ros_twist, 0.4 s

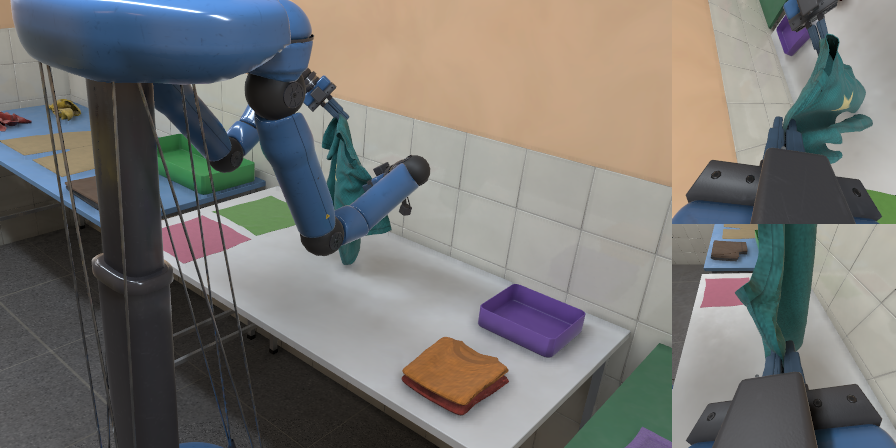R 585 -62 319, 26 82 -51, 95 -15 26, 7. L 630 90 479, 43 -62 -65, -51 43 -74, 6. Base. Camera -753 -1111 953, 69 60 -40, 67 -74 5

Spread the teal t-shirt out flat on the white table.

right_twist: {linear: {x: 0.031, y: -0.066, z: 0.062}, angular: {x: -0.45, y: -0.19, z: -0.20}}
right_gripper: {position: 0.006}
left_twist: {linear: {x: 0.016, y: 0.027, z: -0.011}, angular: {x: 0.08, y: 0.00, z: 0.40}}
left_gripper: {position: 0.005}
cmd_vel: {linear: {x: 0.000, y: 0.000}, angular: {z: 0.000}}
